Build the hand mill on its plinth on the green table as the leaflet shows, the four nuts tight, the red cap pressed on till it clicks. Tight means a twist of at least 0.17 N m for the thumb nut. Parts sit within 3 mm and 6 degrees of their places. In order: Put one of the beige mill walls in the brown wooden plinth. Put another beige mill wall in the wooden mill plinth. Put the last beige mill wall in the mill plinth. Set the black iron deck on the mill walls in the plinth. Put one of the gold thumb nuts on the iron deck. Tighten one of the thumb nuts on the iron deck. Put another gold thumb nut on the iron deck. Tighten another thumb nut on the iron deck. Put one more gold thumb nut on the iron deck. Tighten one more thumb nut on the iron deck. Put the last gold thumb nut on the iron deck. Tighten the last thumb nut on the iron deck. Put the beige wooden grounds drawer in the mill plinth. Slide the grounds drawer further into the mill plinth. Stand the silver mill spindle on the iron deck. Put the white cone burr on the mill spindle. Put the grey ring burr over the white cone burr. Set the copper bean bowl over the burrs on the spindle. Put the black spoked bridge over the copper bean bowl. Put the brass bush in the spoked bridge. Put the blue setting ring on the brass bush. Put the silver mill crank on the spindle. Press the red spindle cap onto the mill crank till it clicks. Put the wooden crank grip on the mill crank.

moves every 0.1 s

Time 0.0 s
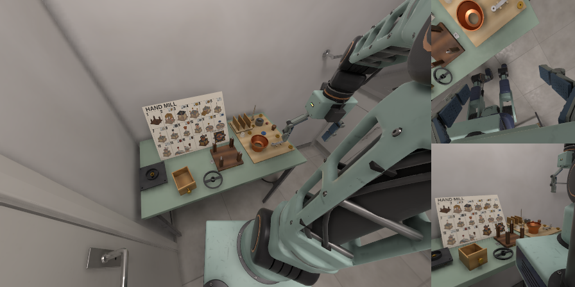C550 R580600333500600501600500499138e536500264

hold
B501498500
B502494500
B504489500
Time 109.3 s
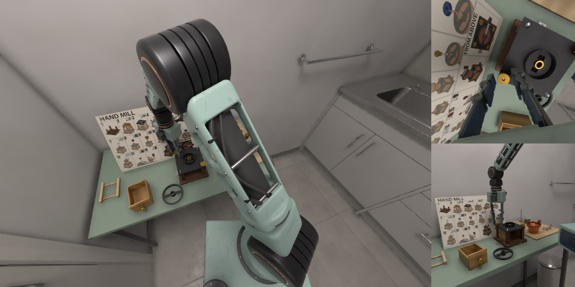C550 R450643355500600500583500444036e488522296

R499500500500444501500
R499500500500445500500
R500500501500445500500
R499500500499444500500
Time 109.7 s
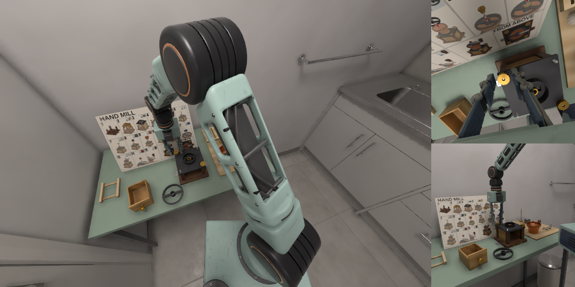C550 R450643355500600501597500525036e493521300

R500500500499444500500
R500500500500444500500
R500500499500445500500
R499500499500444500500
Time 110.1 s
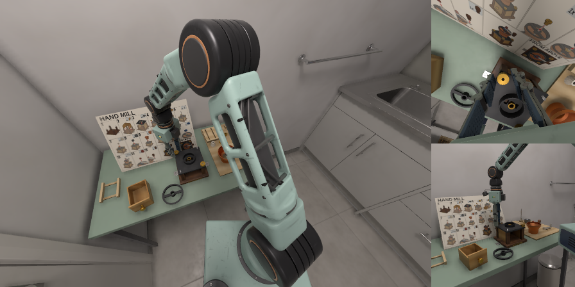C550 R450643355500600500546499589036e499521305

R499501500500444500500e510502509
R500500500500444500500
R500500499499444500500
R501500499499445500500
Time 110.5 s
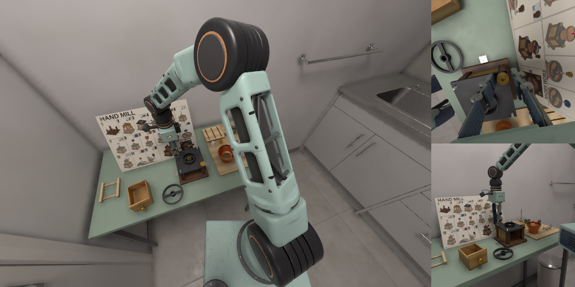C550 R449643355501600500455500589036e504523309

R500501500500444500500
R500500500500444500500
R500500499500444500500
R501500500500444501500
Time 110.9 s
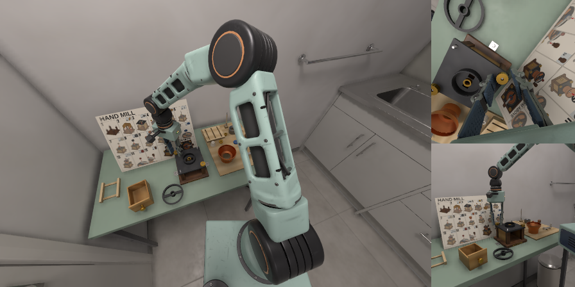C550 R450643354501600500403501526036e509525314

R501500500500444500500
R501501500499447500500
R500501500499456500500
R501500500500468500500
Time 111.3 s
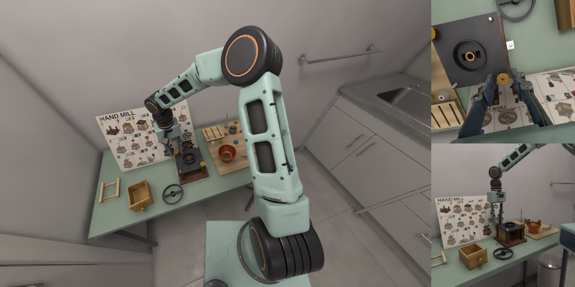C550 R450644354501600500410501456036e515528319

R500499500500483500500
R499500500500495500464
hold
hold
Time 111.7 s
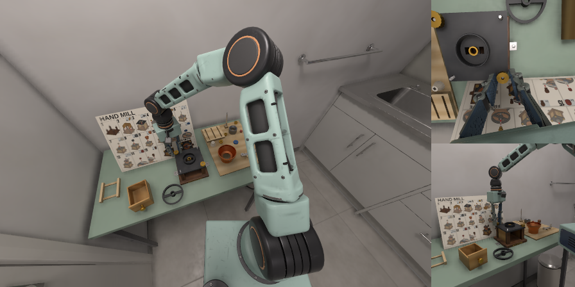C550 R450643354501600500415501447028e516529320

hold
R500500499
hold
R500500499500502500500
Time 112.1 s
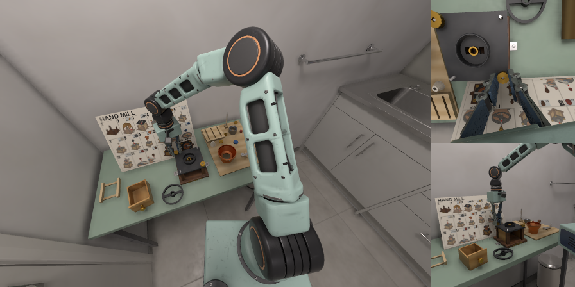C550 R450644354501600500415501448022e516529320

R500500499500511500500
R500500499500523500500
R500500499500538500500
R499500499500549500500
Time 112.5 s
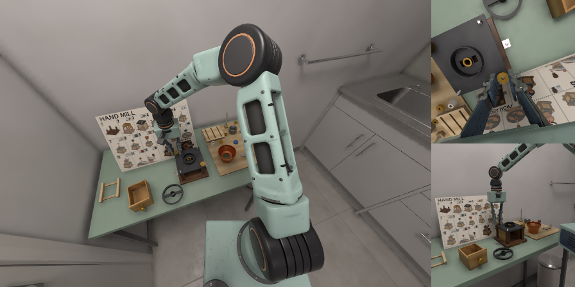C550 R450643354501600500402501479022e514527318

R499500499500554500500
R498500499500555500500
R498500499500555500500
R498500499500555500500
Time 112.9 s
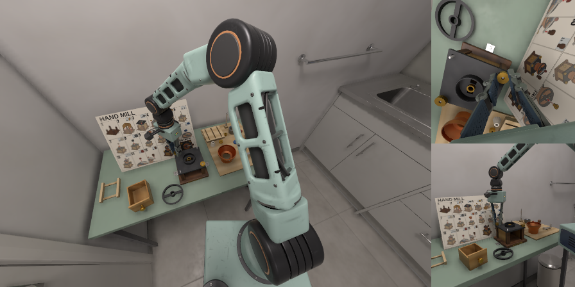C550 R450643355500600500423500564022e508524313

R498500500500556500500
R497500500500556500500
R497500501500555500500
R497500501500555500500
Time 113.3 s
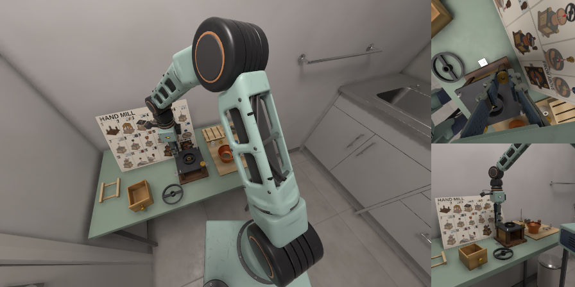C550 R450643355500600500494500600022e503522309

R497500501500555500500
R497500502500556500500
R497500502500556500500
R498500502501556500500
